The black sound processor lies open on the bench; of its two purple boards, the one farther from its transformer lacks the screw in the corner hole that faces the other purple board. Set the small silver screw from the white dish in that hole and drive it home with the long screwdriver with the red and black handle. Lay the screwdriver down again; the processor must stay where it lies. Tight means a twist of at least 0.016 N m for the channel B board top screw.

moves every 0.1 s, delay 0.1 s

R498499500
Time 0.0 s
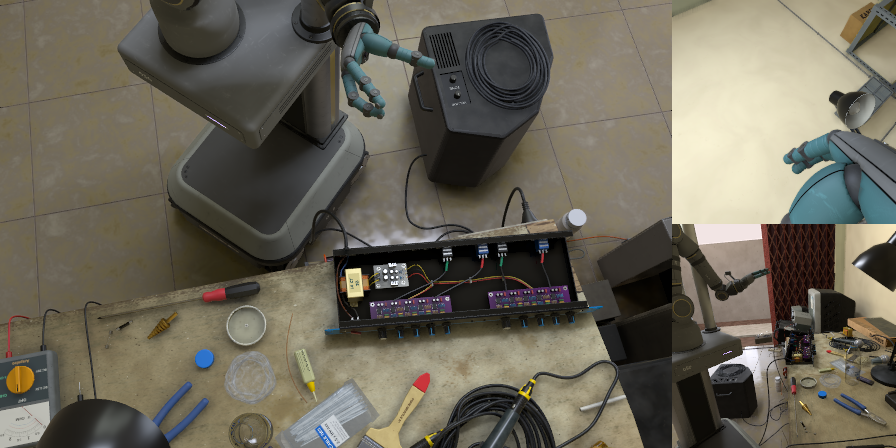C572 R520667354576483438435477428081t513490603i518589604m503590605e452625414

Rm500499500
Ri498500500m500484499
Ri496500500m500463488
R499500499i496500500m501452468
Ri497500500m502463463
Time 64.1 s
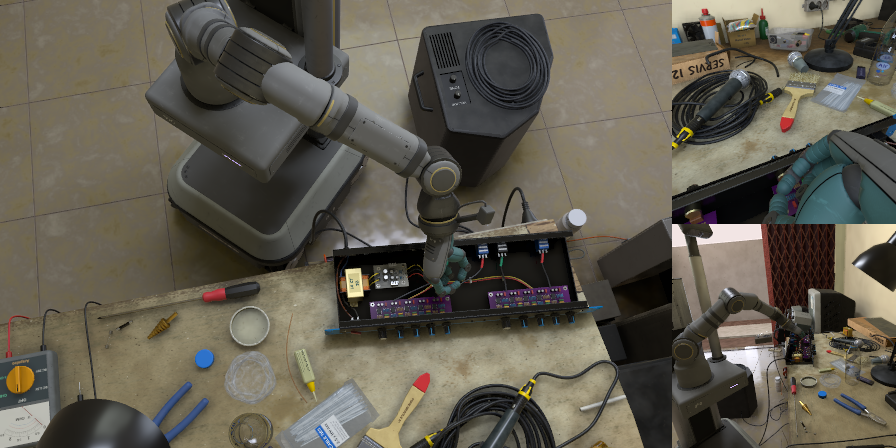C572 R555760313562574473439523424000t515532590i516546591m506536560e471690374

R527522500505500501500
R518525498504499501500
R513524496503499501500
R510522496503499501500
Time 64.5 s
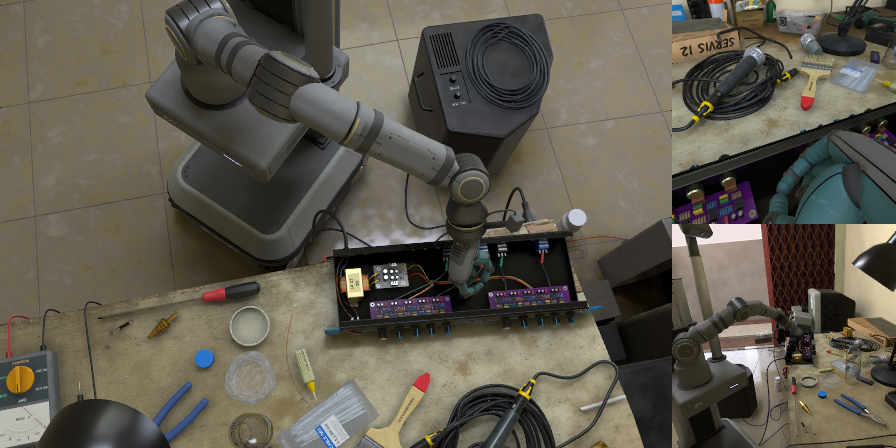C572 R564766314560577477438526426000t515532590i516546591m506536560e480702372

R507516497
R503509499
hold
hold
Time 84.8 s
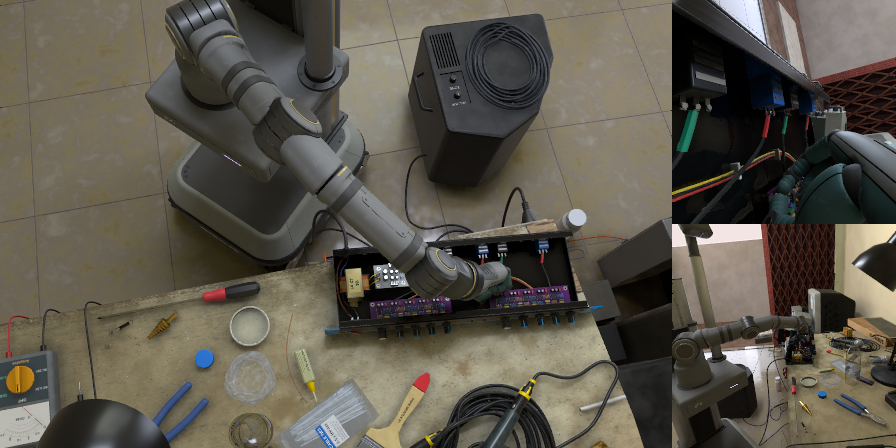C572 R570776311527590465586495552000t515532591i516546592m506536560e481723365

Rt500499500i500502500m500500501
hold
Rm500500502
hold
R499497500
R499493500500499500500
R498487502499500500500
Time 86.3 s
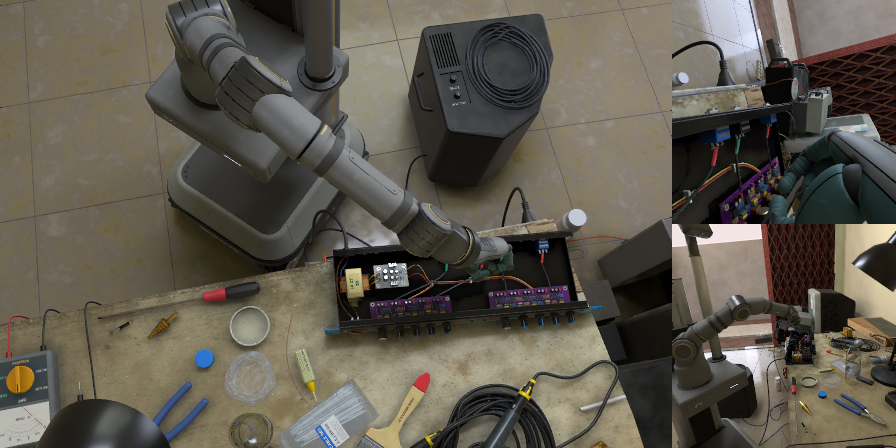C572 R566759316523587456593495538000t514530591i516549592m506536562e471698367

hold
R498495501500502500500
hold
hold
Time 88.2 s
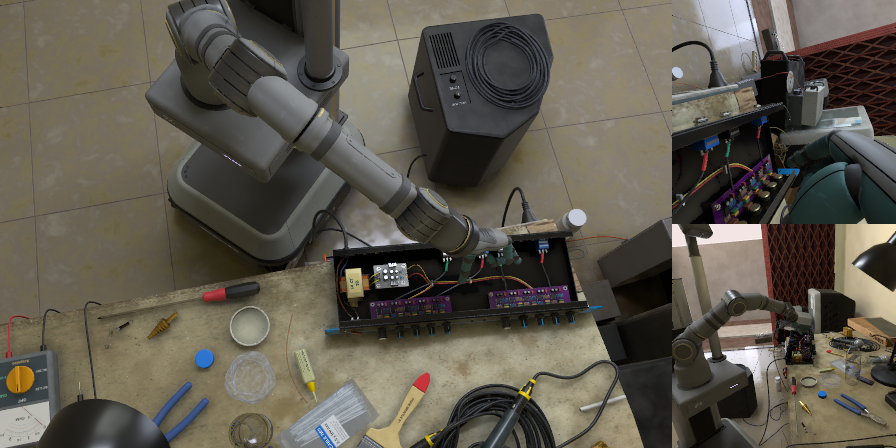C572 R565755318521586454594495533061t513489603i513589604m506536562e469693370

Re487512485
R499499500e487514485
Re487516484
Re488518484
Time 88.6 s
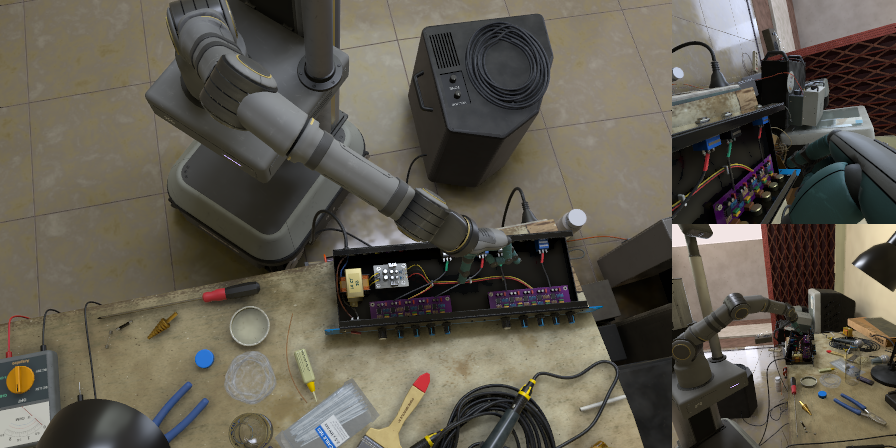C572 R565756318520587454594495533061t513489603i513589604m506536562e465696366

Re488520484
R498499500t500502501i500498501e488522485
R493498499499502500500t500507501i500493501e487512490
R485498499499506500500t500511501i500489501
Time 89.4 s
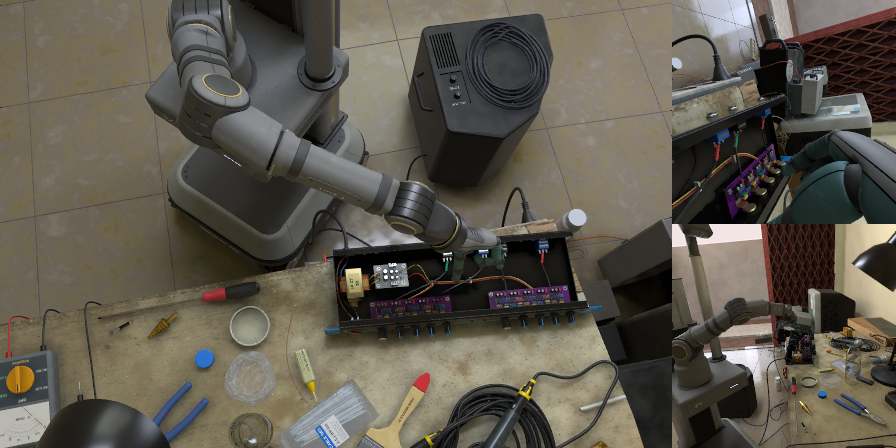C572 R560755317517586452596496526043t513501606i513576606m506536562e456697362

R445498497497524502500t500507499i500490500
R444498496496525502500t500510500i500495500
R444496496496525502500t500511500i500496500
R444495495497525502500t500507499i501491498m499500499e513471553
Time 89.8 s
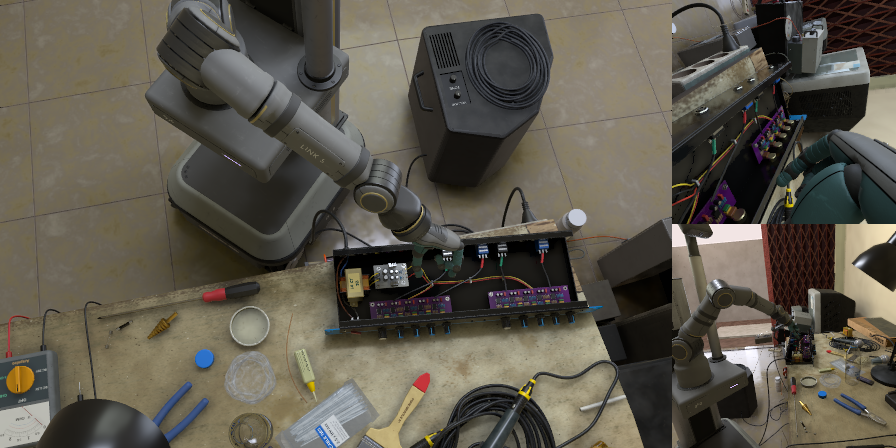C572 R543755316502584446600499501029t513508604i513563606m506536562e455679377

R444494495497525502500t500499500i500499500m499500500e510479546
R444495495497526502500t499502500e505485537
R445495495496526502500t500512498i501491498m500500499
R445496495496525502500t500501500i500502500m500500501
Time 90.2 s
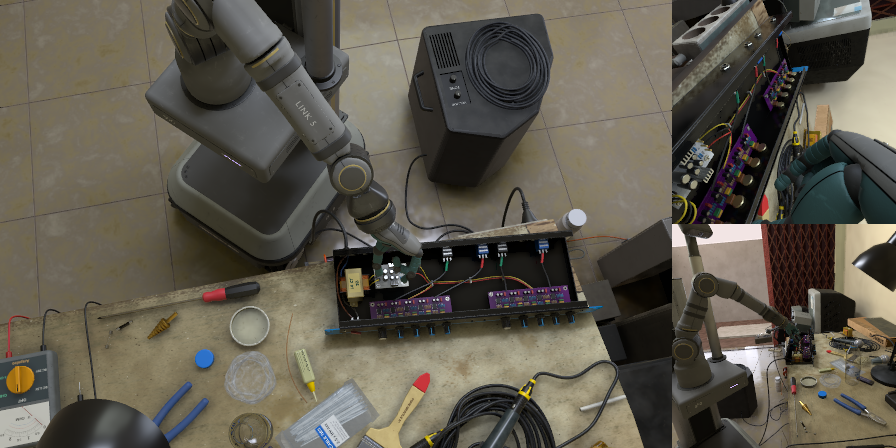C572 R522753315483582445596501471020t513515604i513559605m505536562e458671393

R445497495496525502500t500500501i499503500
R445498495496525502500t500496501m500500501
R444501496496525503500
R443504496496525504500
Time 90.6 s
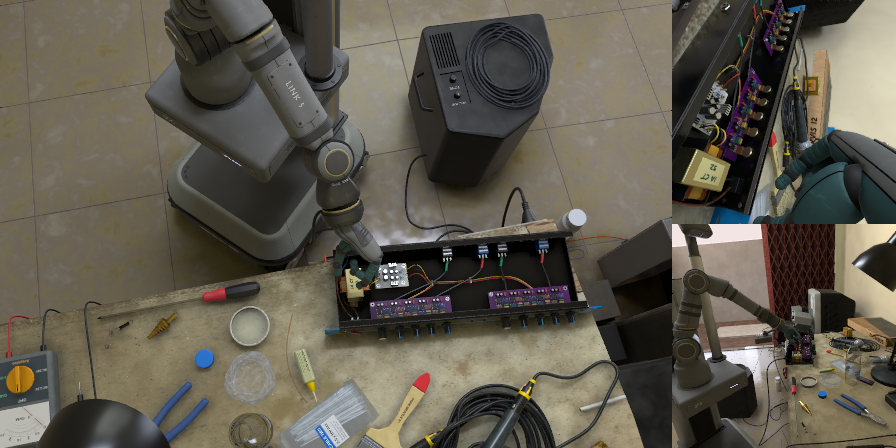C572 R504752313466579449584501445018t513518605i513560605m505536563e456668400

R442508496496524505500
R441512496496524505500
R440515497497524506500
R439517497497524506500
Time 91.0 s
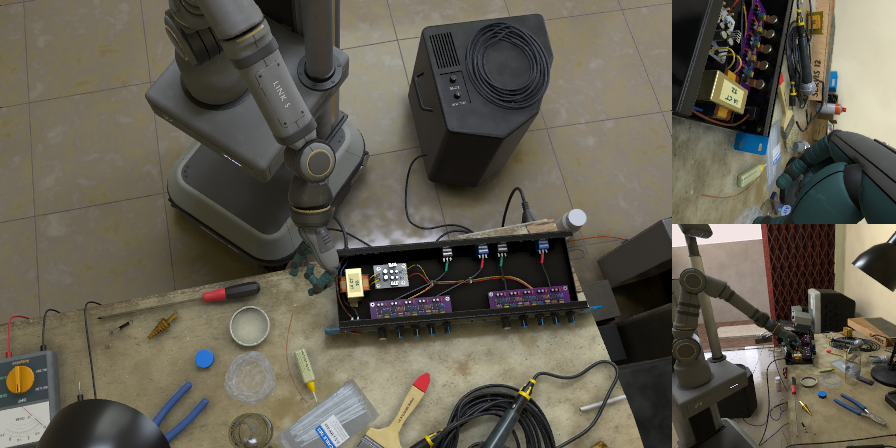C572 R487754312451575456568501427018t513518605i513561605m505536563e454668400

R439518497497524506500
R439519497497524506500
R441518497497523506500
R445517497497522506500
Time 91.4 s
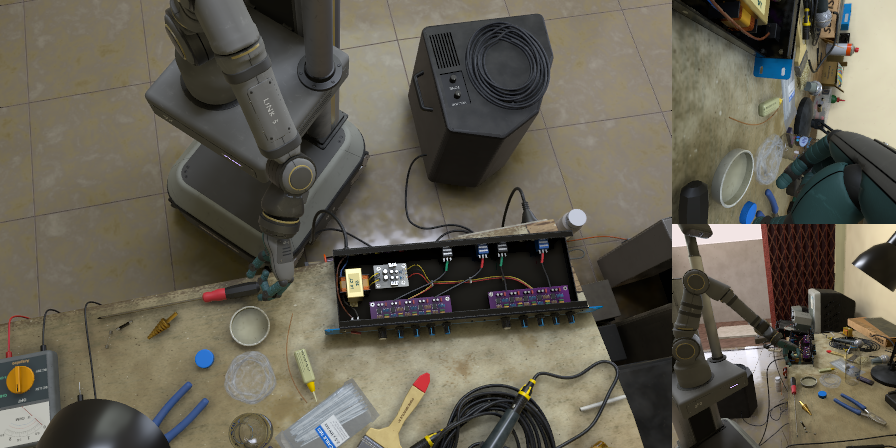C572 R464760311435570470543502410018t513518605i513561605m505536563e455669396

R454513497497518505500
R466510498498513504500
R479506499
hold
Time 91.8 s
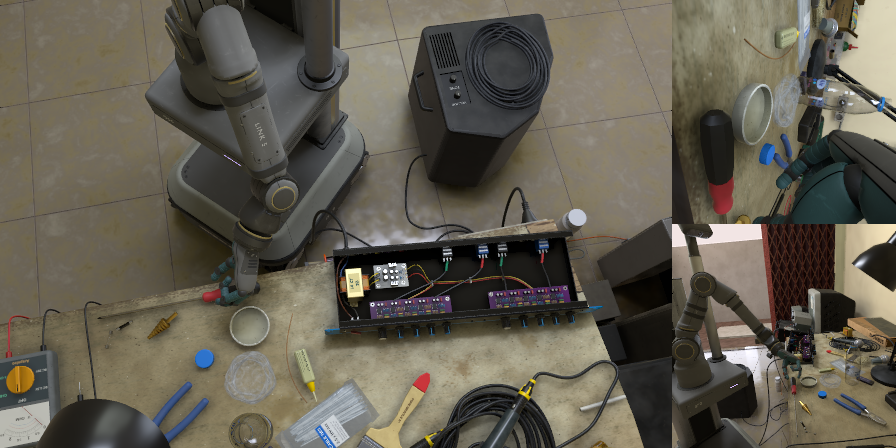C572 R449765311426565483522501403018t513518605i513561605m505536563e457672391

R496500500500501500500
hold
hold
hold
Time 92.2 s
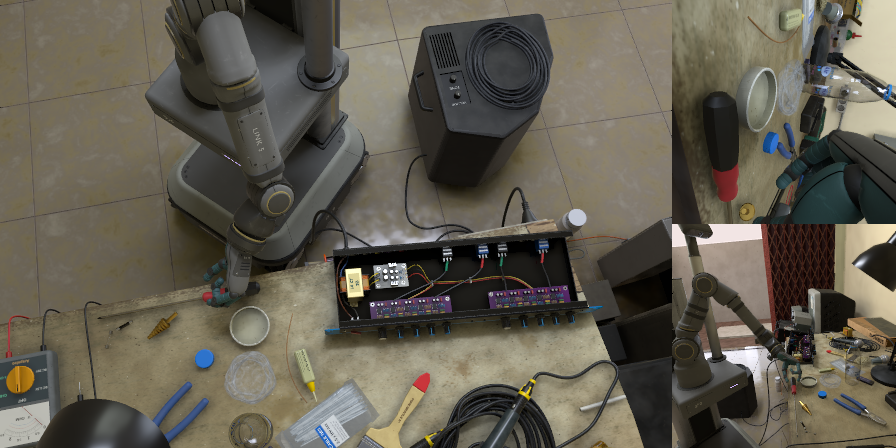C572 R446766311425564485520501402018t513518605i513561605m505536563e457672390

R499507500
R499514500
R499521500
R499524500
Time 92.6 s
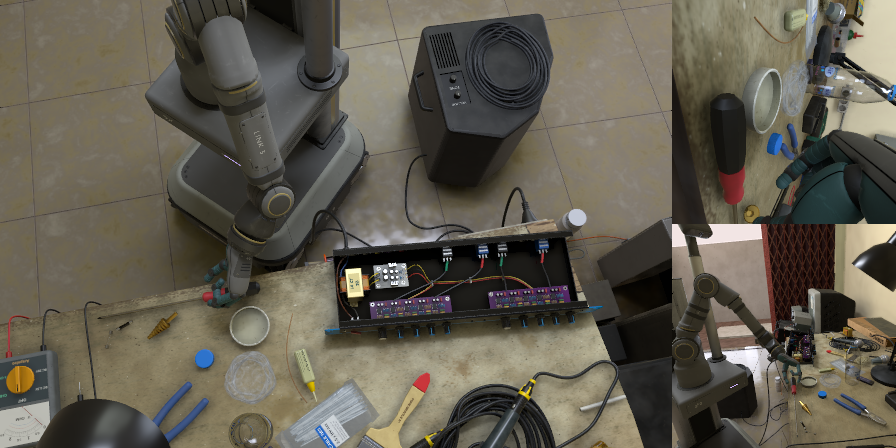C572 R446768311425564485520501402018t513518605i513561605m505536563e458673389

R499524500
R499521500
R499514500
hold
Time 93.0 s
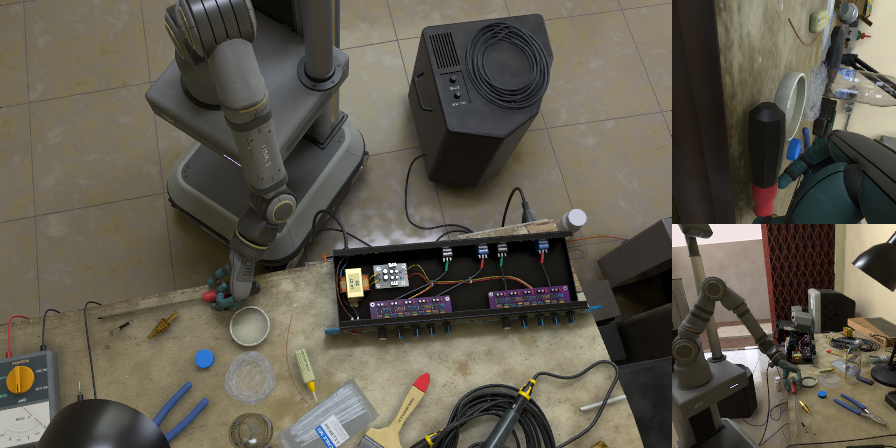C572 R446776310425564485520501402018t513518605i513561605m505536563e461677384

hold
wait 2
Rt500506500i500496500
hold
Ri500496500
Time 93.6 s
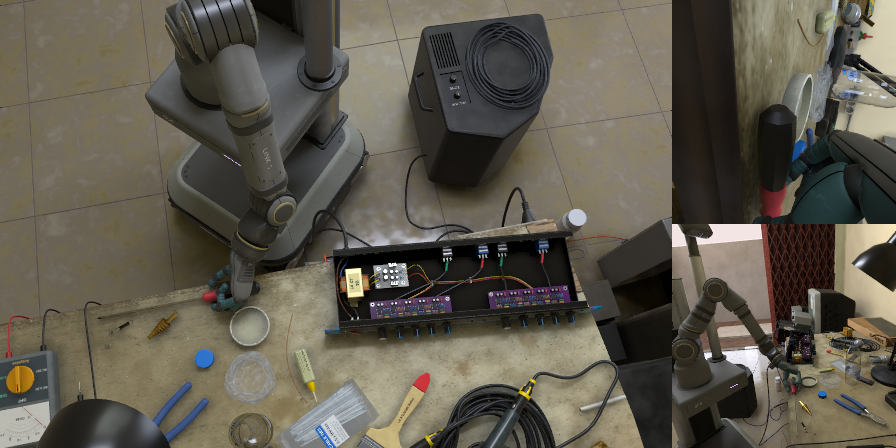C572 R446777310425564485520501402017t513519605i513560605m505536563e461678382

Rt500505500i500496500
Rt500504500i500496500
Rt500504500i500496500
Rt499504500i500495500
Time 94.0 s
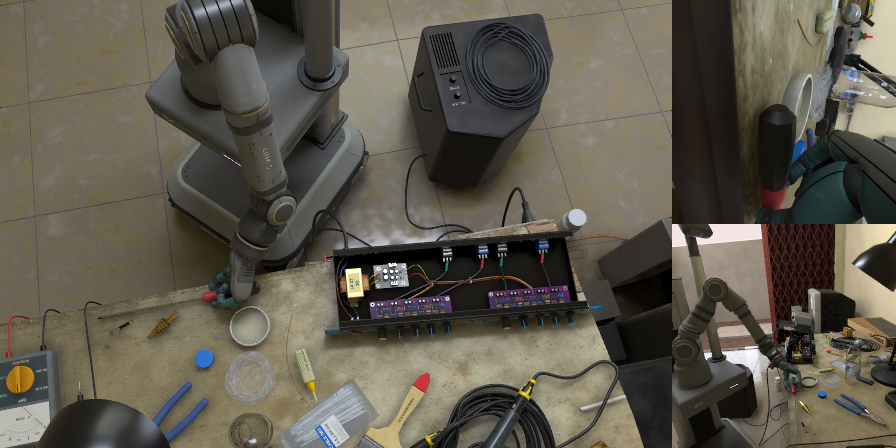C572 R446777310425564485520501402008t513525605i513555605m505536563e461678382

Rt500502499i500498499
Rt500507498i501494498m500500498
Rt501512496i502489496m500500497
Rt501513495i502488496
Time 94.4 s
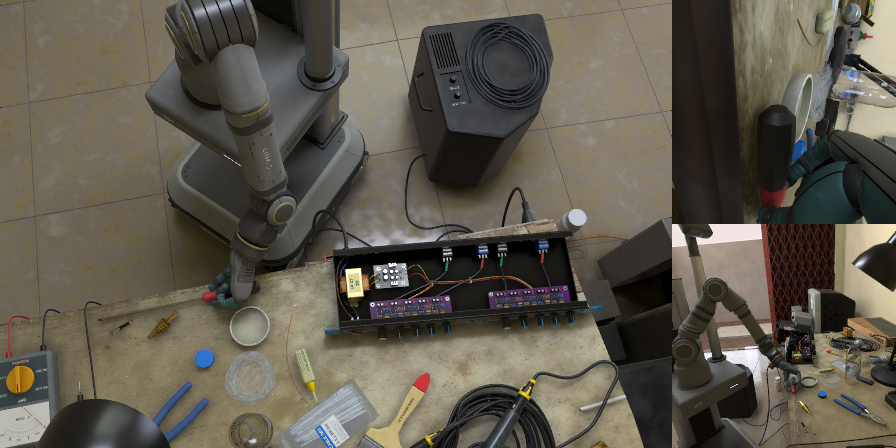C572 R446777310425564485520501402005t513527604i513554605m505536562e461678382

Ri502488496m500500497
Rt501512496m500500497
hold
Rm500500497
hold
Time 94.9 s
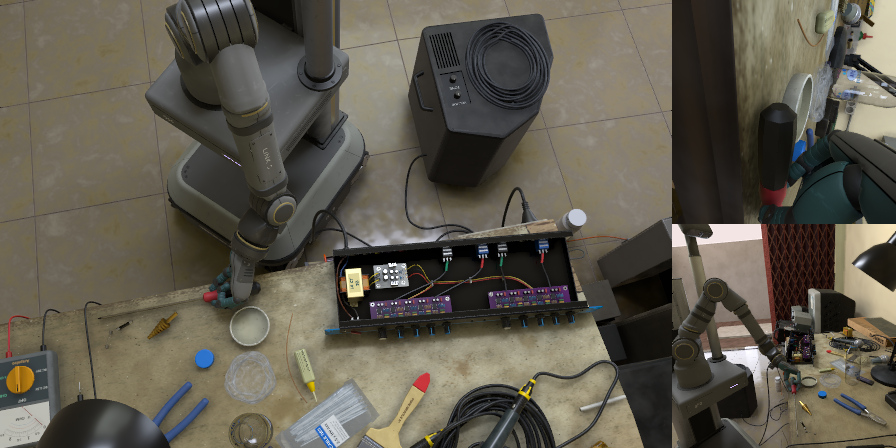C572 R446777310425564485520501402004t513528604i513553605m505536557e461678382

R500499500
R500493500m500500498
R500484500
R499470501
R499458500t502512496m500501498
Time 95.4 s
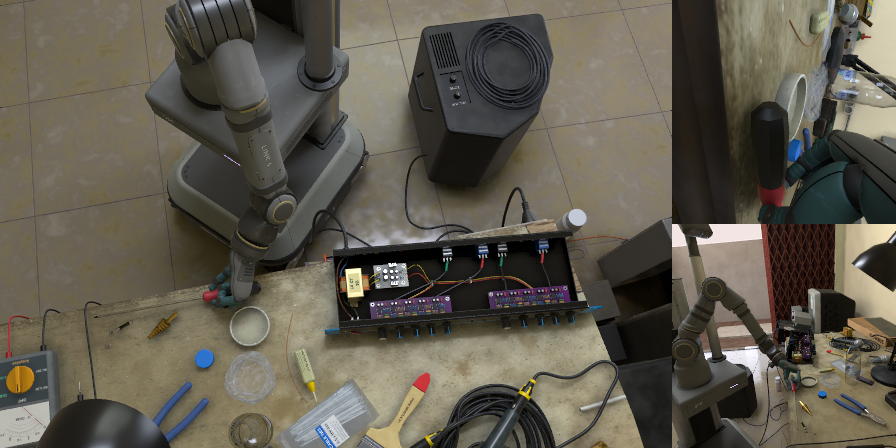C572 R446775310425564485520501402004t513528604i513553605m505536555e461677383

R503449500500500498500
R509444500501500496500
R520444500502499491500
R531447500504498486500
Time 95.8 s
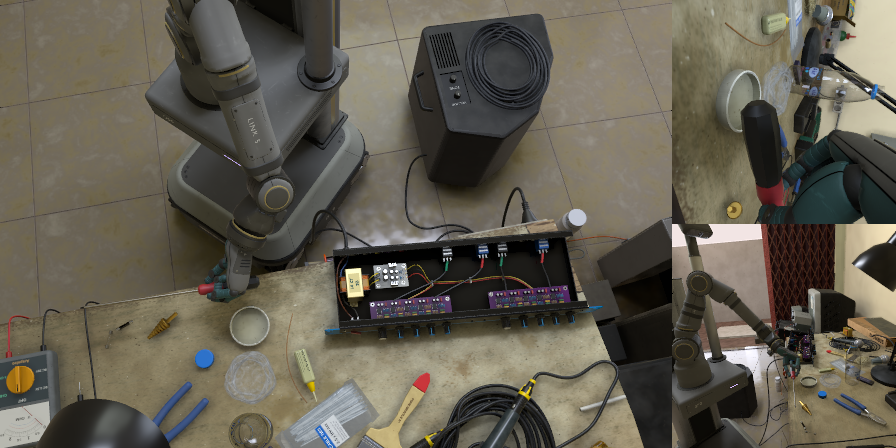C572 R448758311426566486520501402005t513528604i513553605m505537553e455670393

R540451500505498481500
R546454500506497478500
R549456500506497477500
R550457500506497477500
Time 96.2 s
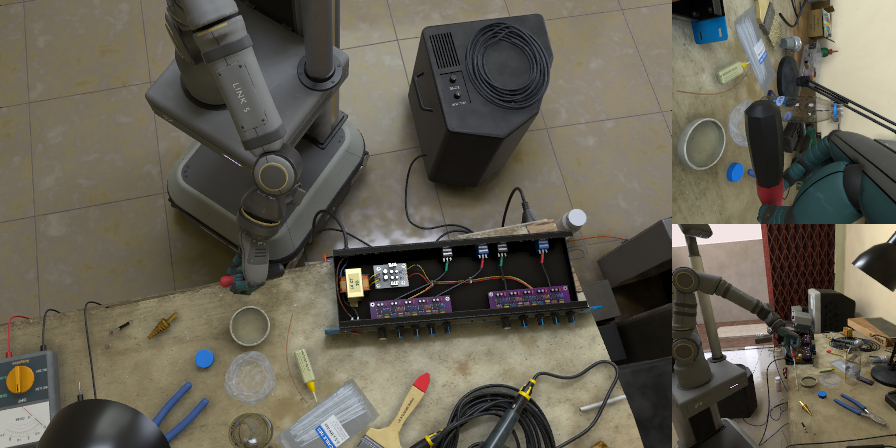C572 R461743311442580488522502403005t514528604i513553605m505537553e450666403

R550458500506497477500
R550459499506497476500
R550459499506497476500
R549459499506497476500
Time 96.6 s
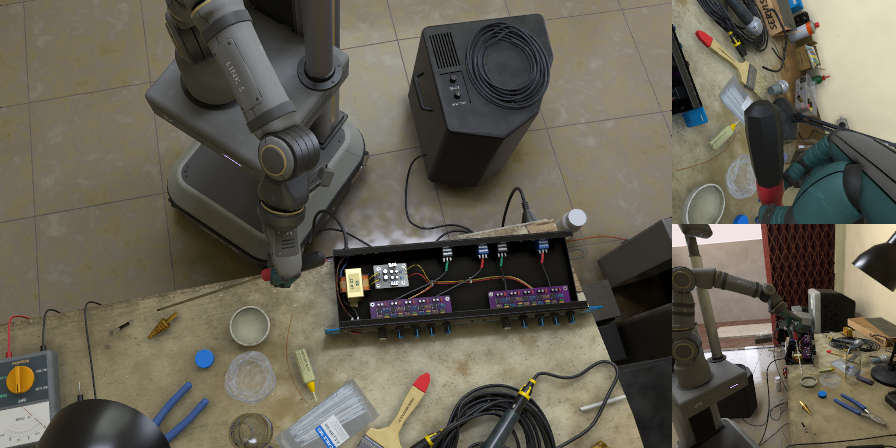C572 R479730311465593492526502403005t514528604i513553605m505537553e448666405

R549460500506496476500
R550461500506496476500
R552463500506497477500
R555466499507497477500
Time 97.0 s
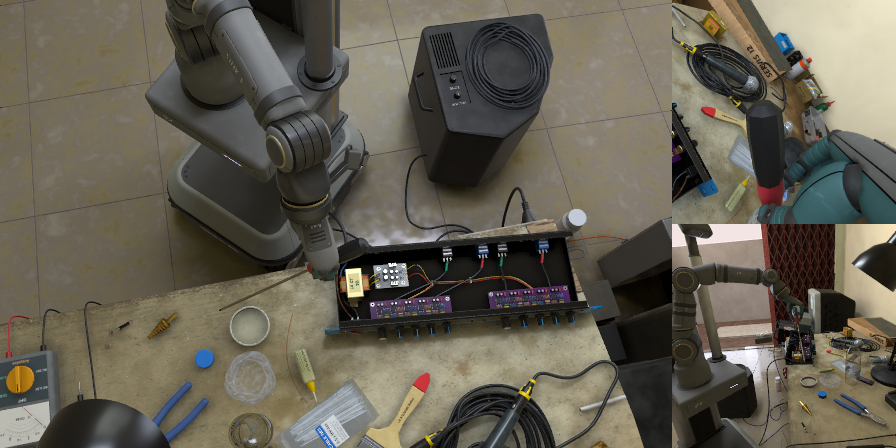C572 R496717311491600498530501405005t514528604i513553605m505537553e449666404

R558472499507496478500
R561478499507496478500
R563485499507496479500
R564490500507496480500e521514476
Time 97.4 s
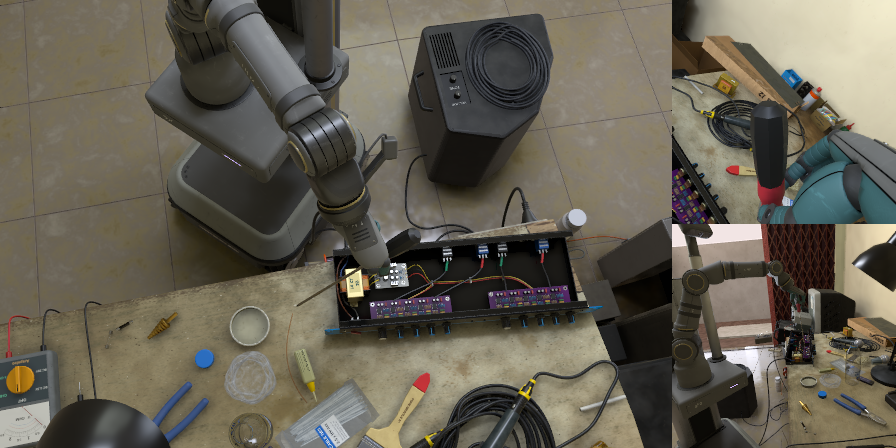C572 R516708311515599506534501406005t513528604i513553605m505537553e453669397

R565493499507496481500
R565494500507496481500
R566495499507496481500
R565495499507496481500
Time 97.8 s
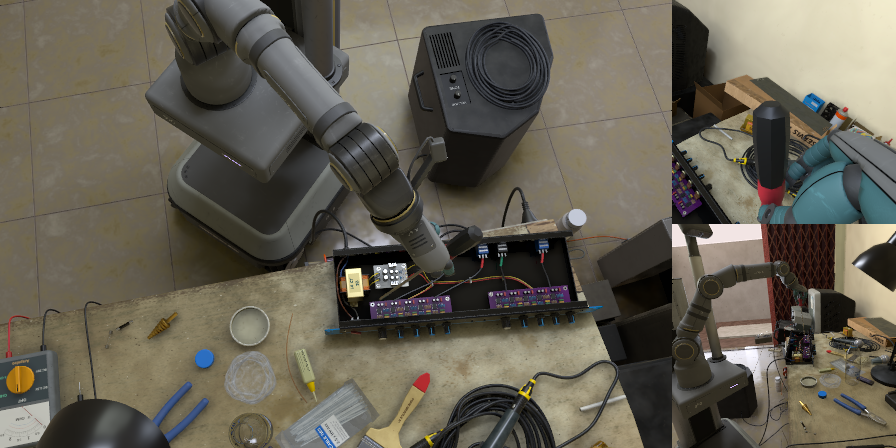C572 R539706311534593516539501408005t513528604i513553605m505537553e461674389

R565496499507496481500
R563497499507496482500
R552505500506497484500
R539515500505498488500
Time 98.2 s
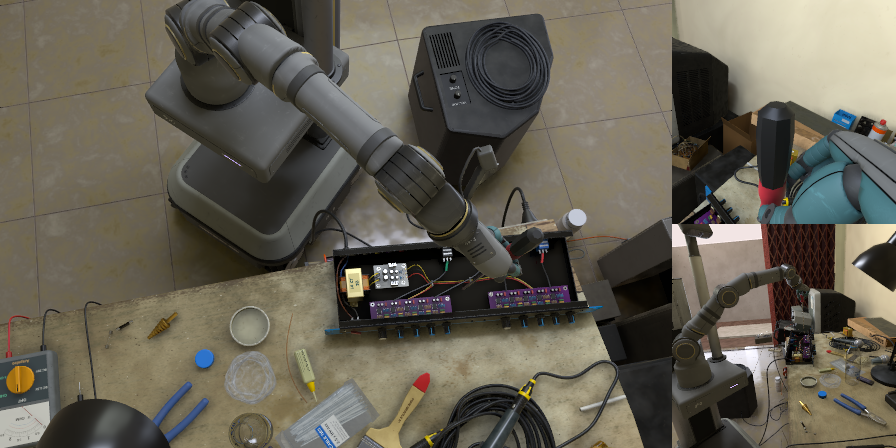C572 R558704311549584524543501410005t513528604i513553605m505537553e470685379

R522522500
R510525500501499496500
R502524500
R499520500
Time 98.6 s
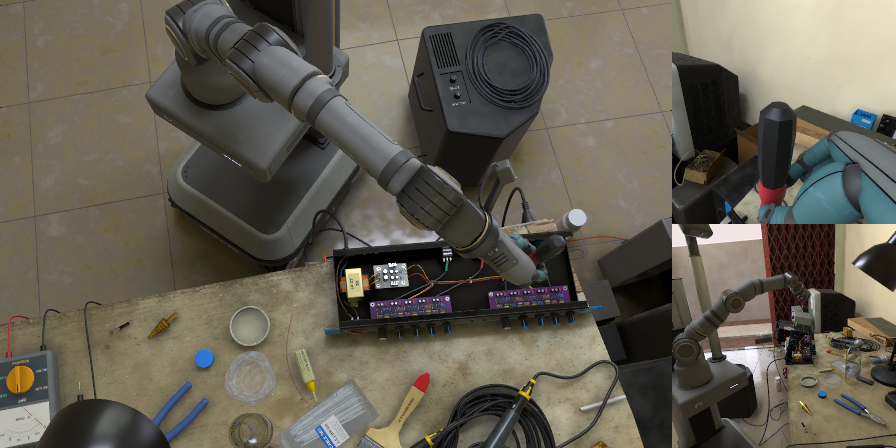C572 R569711311557577529545500410005t513528604i513553605m505537553e475691376

R498513500
hold
hold
hold
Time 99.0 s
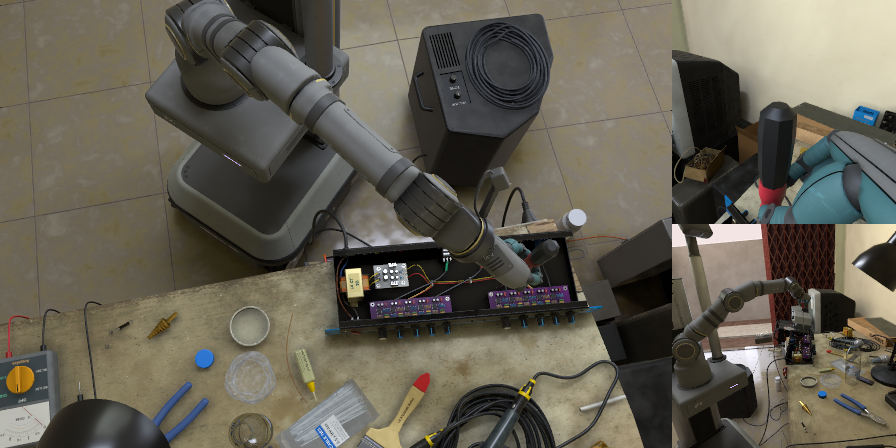C572 R569716311558577529545500411005t513528604i513553605m505537553e473690376

hold
R499499500
hold
R498502498
R497506497
R496509496
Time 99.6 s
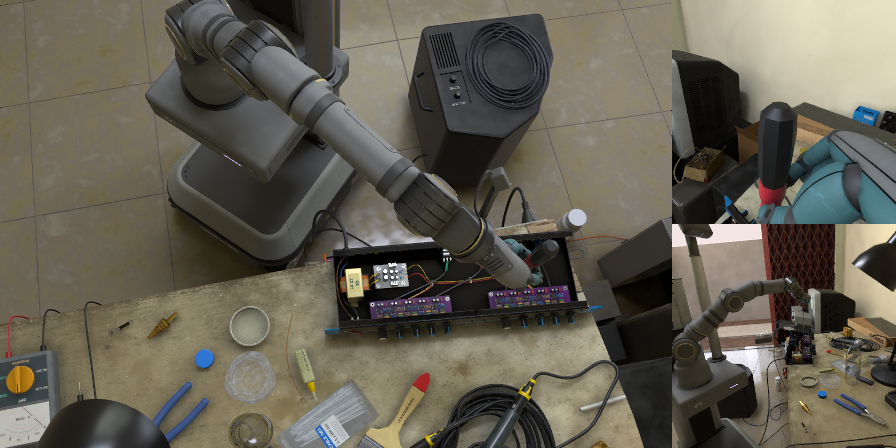C572 R569716311557577528545500411005t513528604i513553605m505537553e473690376

R496511497
R497512499
R498510500
R499507500
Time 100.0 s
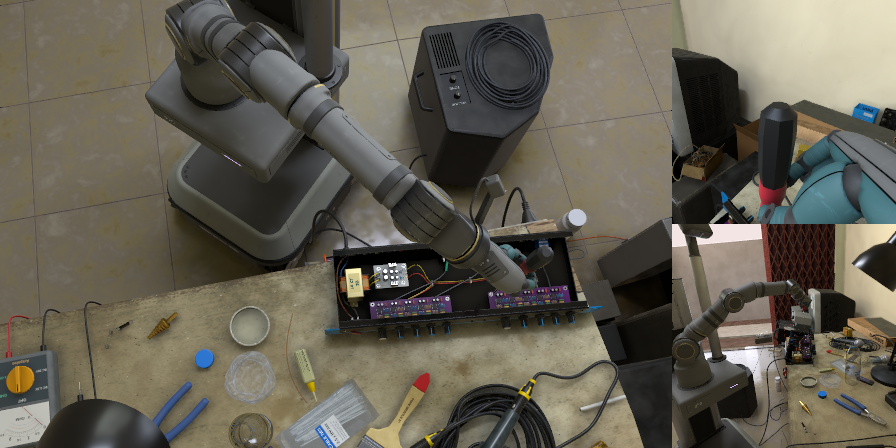C572 R568720310558577528545500411005t513528604i513553605m505537553e472690375

hold
hold
hold
hold
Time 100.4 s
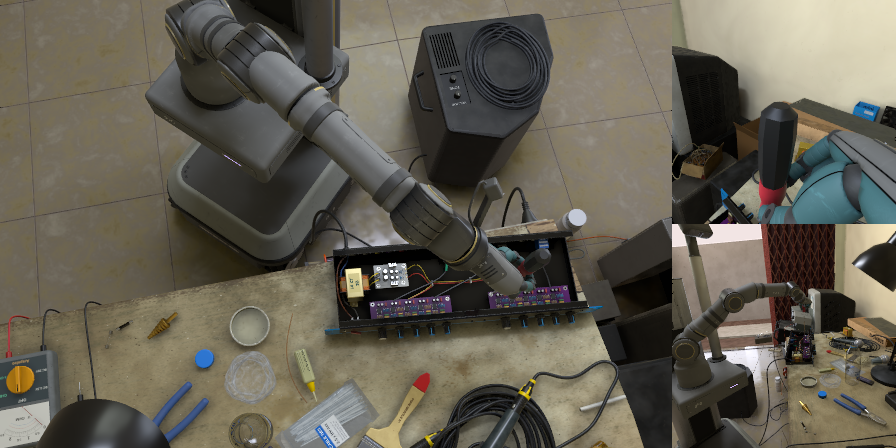C572 R568722310558577528545500411005t513528604i513553605m505537553e472690375

R498500501
R498501501
R498501501
R498501500
hold
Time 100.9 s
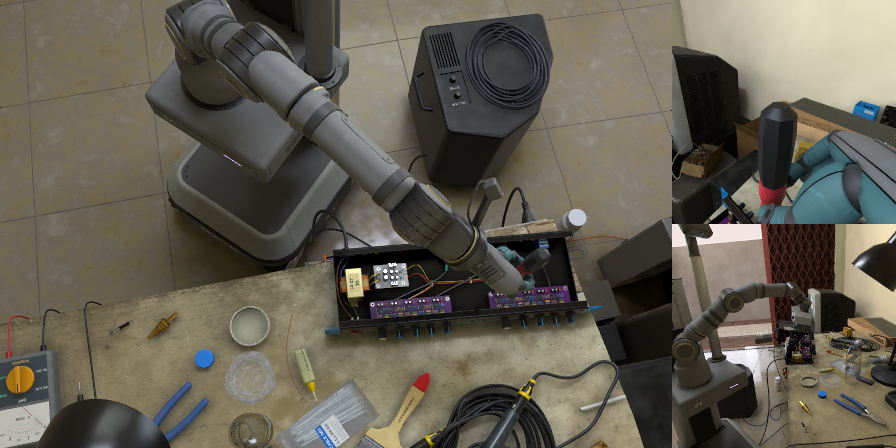C572 R568722310558577528545500411005t513528604i513553605m505537553e472690375

hold
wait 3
R499500501
hold
hold
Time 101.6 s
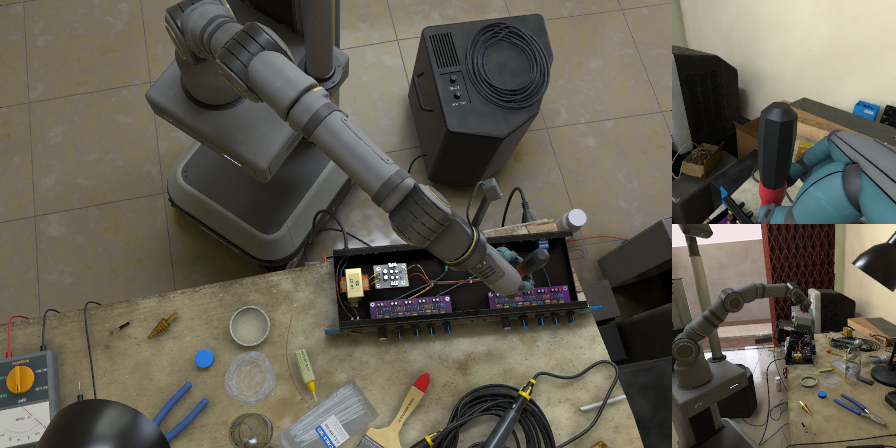C572 R568723310558577528545500411005t513528604i513553605m505537553e472690375

R499500500
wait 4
R499500500
hold
hold
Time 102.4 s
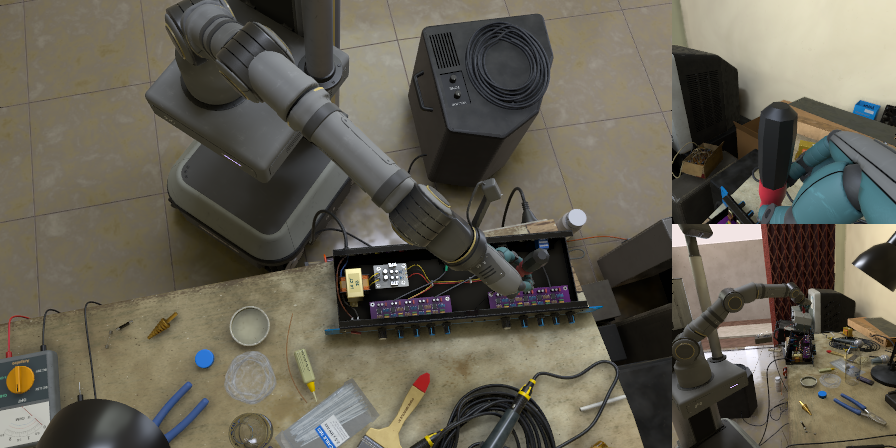C572 R568723310558577528545500411005t513528604i513553605m505537553e472690375

R499500500
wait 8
R499500501
hold
hold
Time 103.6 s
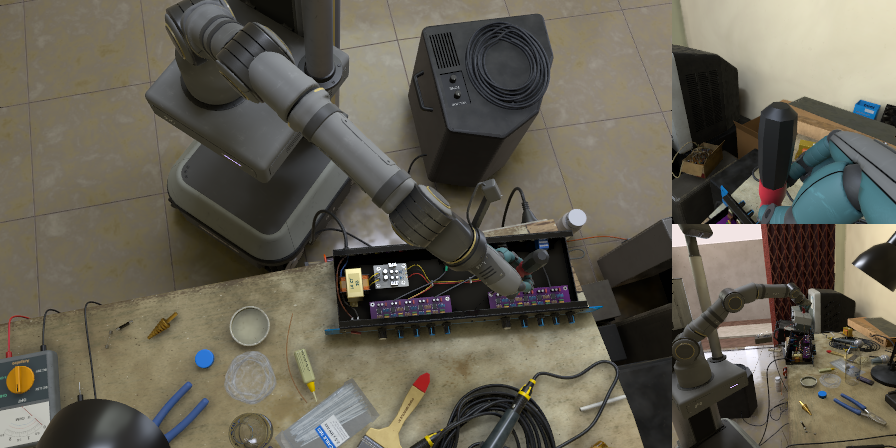C572 R568723310557577528545500411005t513528604i513553605m505537553e472690375

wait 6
R499500500500504500500
R498500501500507500500
R498500502500512500500
R498500503500516500500
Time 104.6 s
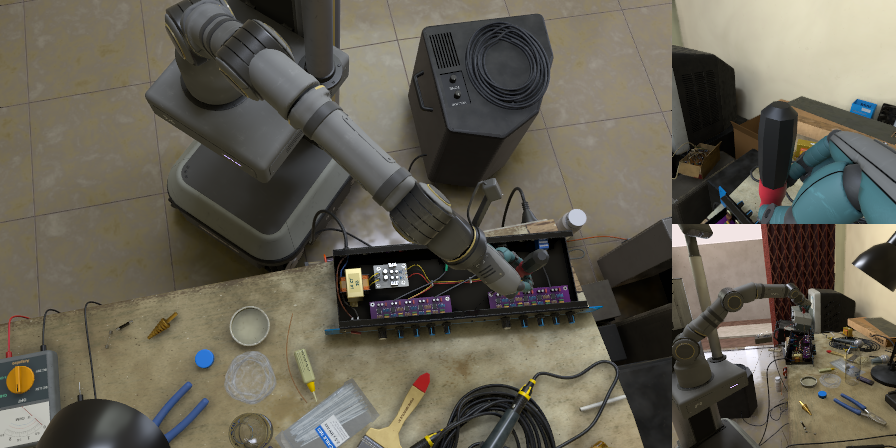C572 R568724310558577527542500409005t514528604i513553605m505537553e472689376

R498500503500520500500
R498500503500521500500
R498500503500522500500
R498500503500522500500
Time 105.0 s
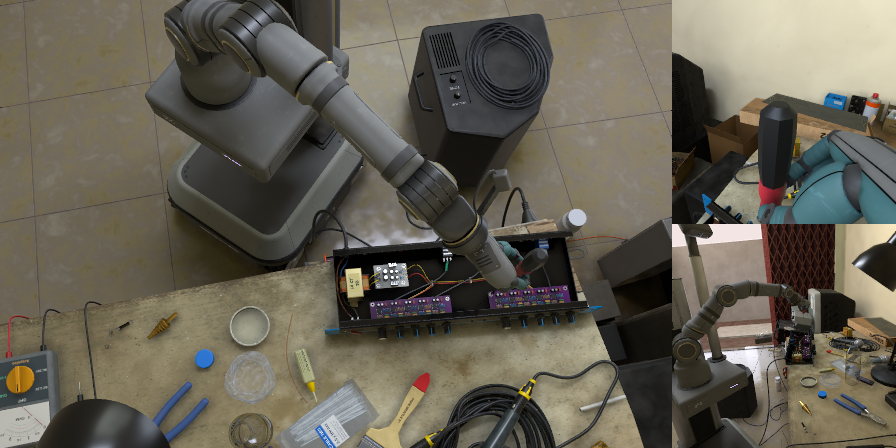C572 R568724311562577515523500403005t514528604i513553605m505537553e474684383

R498500503500522500500
R499500503500521500500
R499499503500519500500
R499499503500517500500
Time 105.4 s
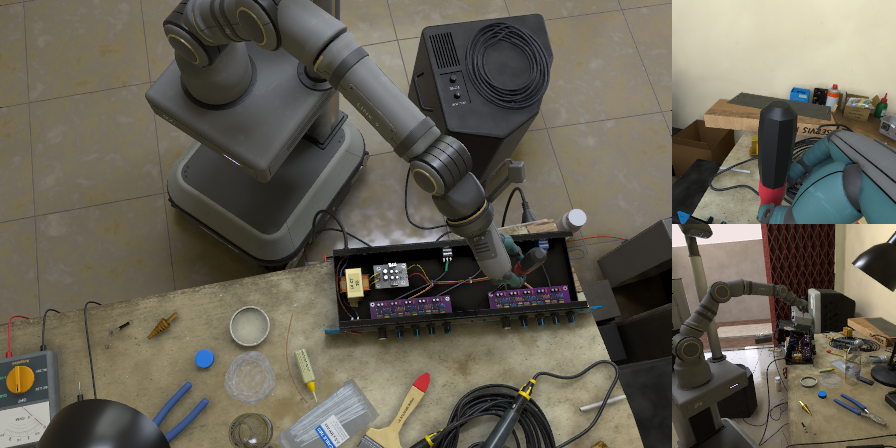C572 R568724311564577499499500400005t514528604i513553605m505537553e479682392

hold
R499500501499506500500
hold
R499500500500501500500
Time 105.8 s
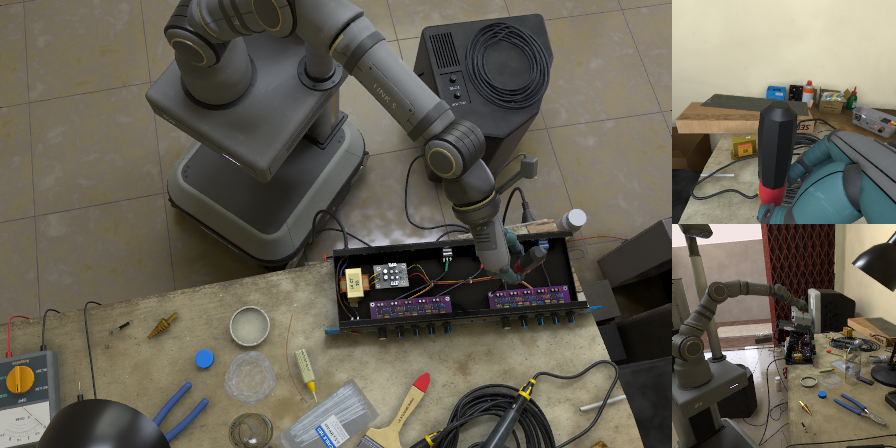C572 R568724311564577490485500401005t514528604i513553605m505537553e483683397

hold
hold
hold
Rt500511497i501487496
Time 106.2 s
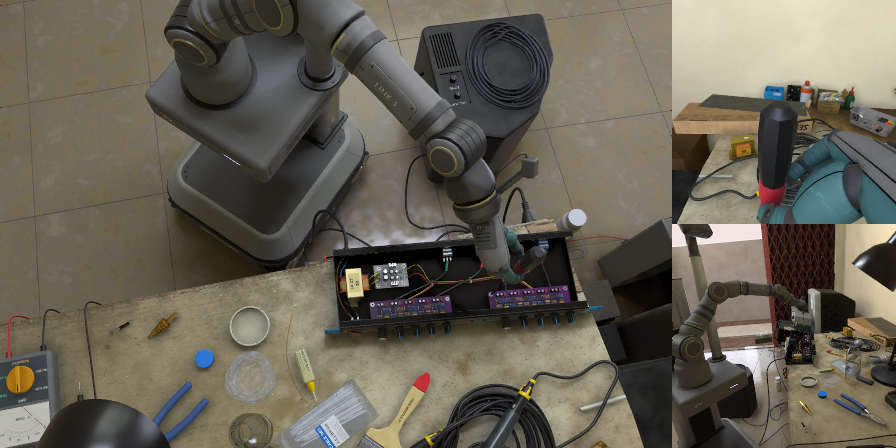C572 R568724311563577489484500401005t514528604i513553605m505537553e483683397

R498499500500500501500
R497499500501500504500
R495499501501500507500
R493499501502500510500
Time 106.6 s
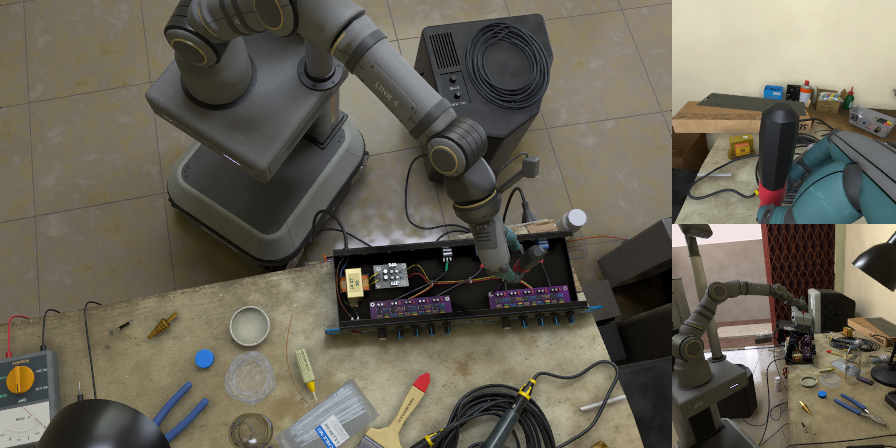C572 R567724312562578490484500401005t514527604i513552605m505537553e484683397

R492500501502500511500
R491500501502500512500
R492500501502500511500
R492500501502500510500
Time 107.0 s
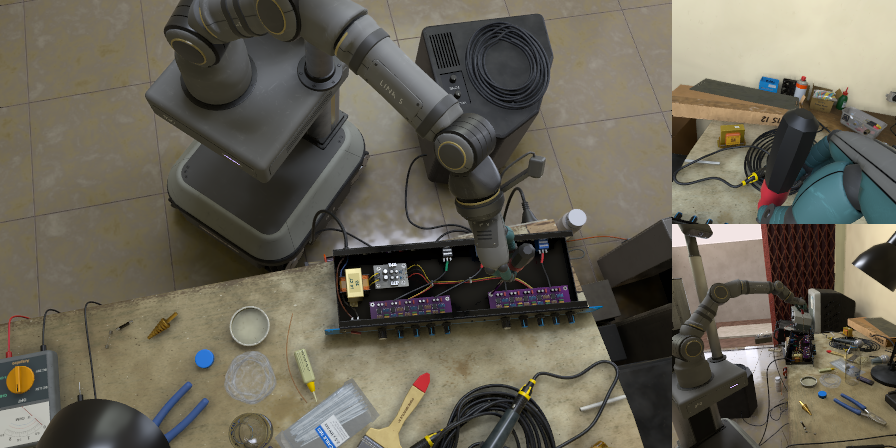C572 R565724312553584491484500401005t514527604i513552605m505537553e484685396

R494500501501500507500
hold
hold
hold
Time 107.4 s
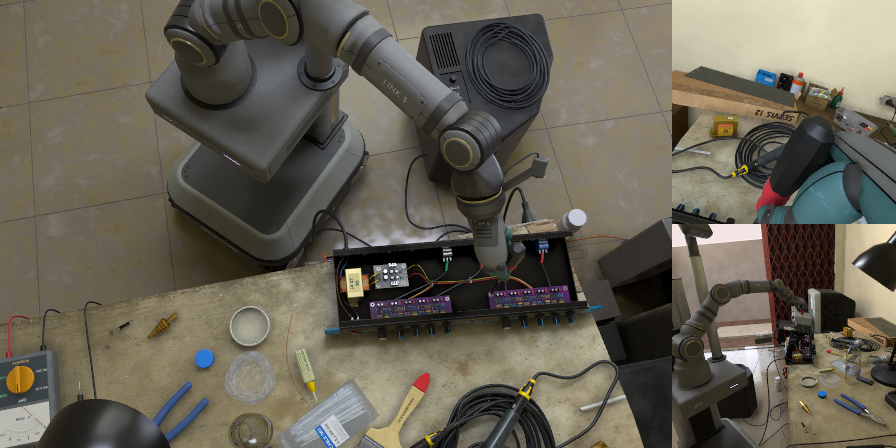C572 R563724313545589492484499401005t514527604i513552605m505537553e485686395

Rt500505499i501495499
Rt500498500i500502500m500500501
Rt500495500i500505500m500500502
Rt497496500i503504500m500500503
Rt492499500i507501500
Rt489503500i511497500m500500502
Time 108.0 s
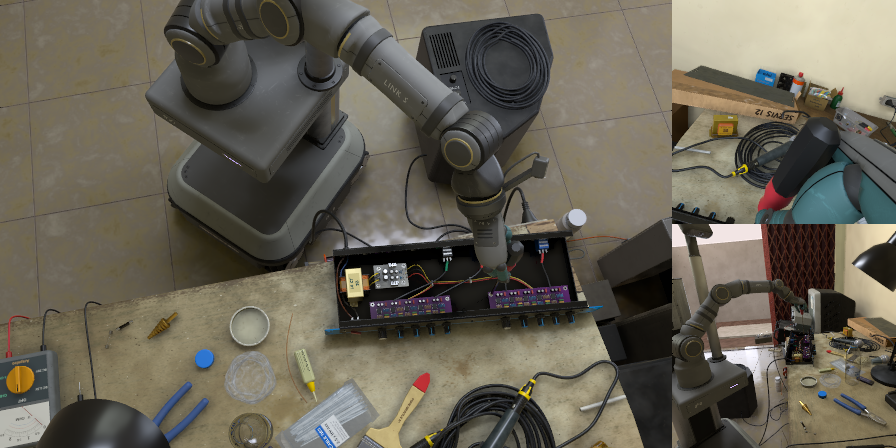C572 R563724312545589492484499401011t512523604i514557605m505537555e485686395

Rt489505500i510495500
Rt494506500i505494500m500500502
Rt501508499i500493499
Rt506509499i496492498
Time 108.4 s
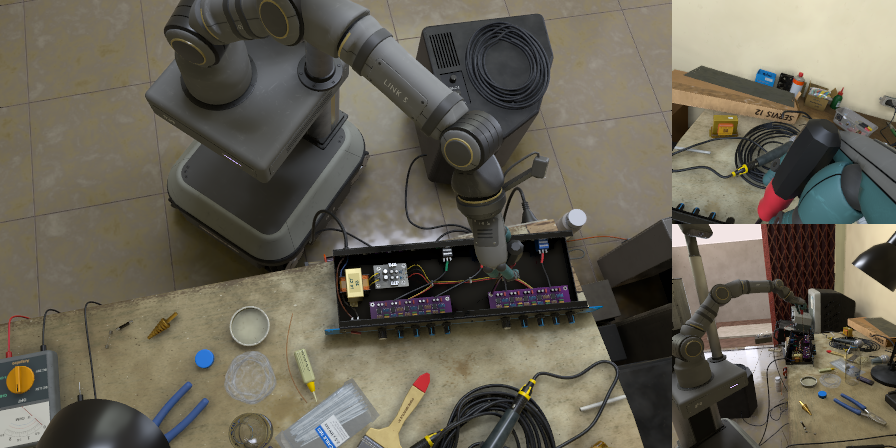C572 R563724312545589492484499401005t501527605i525552605m505537556e485686395

Rt507506499i495494498
Rt506504500
Rt506504499
Rt507504499i497495498
